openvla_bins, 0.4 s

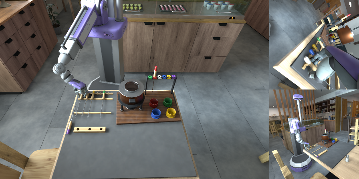R -374 41 1072, -2 88 47, 100 1 4, 26, tips 15 27 122, 24 68 123, 7 68 123, -9 31 78, -18 32 70. Base. Camera 841, 3 -69 -72

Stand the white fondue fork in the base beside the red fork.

128 128 128 128 128 128 49 128 131 128 128 124 128 128 123 127 128 128 128 128 128 128 128 128 128
